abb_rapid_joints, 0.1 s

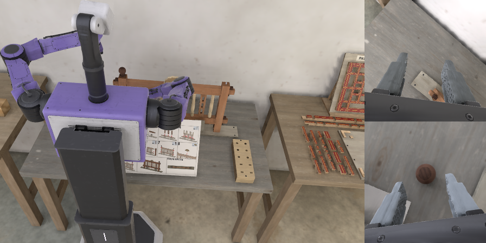R joints 76 16 63 87 -63 -49 133, 381 59 82, -23 40 -88, 86 51 0, 60. L joints 100 39 87 100 33 113 52, 586 180 401, 41 23 -88, 49 -87 0, 52. Torso joints 827. Base. Camera -744 -264 1276, 72 -3 -69, 2 -100 7
T_ROB_R: MoveAbsJ [76.1,15.6,63.3,87.1,-63.3,-48.5,132.7], vmax, fine, tool0;
T_ROB_R: g_MoveTo 59.7;
T_ROB_L: MoveAbsJ [100.3,39.3,87.5,99.6,33.3,112.8,51.8], vmax, fine, tool0;
T_ROB_L: g_MoveTo 52.2;
Set_torso [827.3];
Set_base [0.0,0.0,0.0];

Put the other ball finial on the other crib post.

T_ROB_R: MoveAbsJ [75.8,15.3,62.9,86.4,-63.4,-47.3,132.7], vmax, fine, tool0;
